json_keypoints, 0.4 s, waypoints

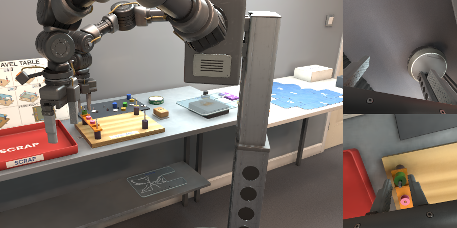R 585 -56 944, 0 0 -100, -75 -66 0, 31. L 396 494 1102, 0 0 -100, 0 -100 0, 110. Base. Camera 7 1233 1453, 14 -92 -36, -99 -16 2
{"right": {"points": [584.6, -55.6, 1064.2, 603.9, -38.8, 944.2, 565.9, -72.3, 944.1]}, "left": {"points": [396.5, 493.9, 1222.1, 396.4, 428.9, 1102.1, 396.4, 558.9, 1102.1]}, "base": [0.0, 0.0, 0.000]}

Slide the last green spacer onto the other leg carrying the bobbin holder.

{"right": {"points": [577.4, -72.0, 1099.2, 596.7, -55.5, 979.2, 558.1, -88.4, 979.2]}, "left": {"points": [396.0, 494.0, 1221.9, 395.8, 429.0, 1101.9, 395.9, 559.0, 1101.9]}, "base": [0.2, 0.0, 0.000]}
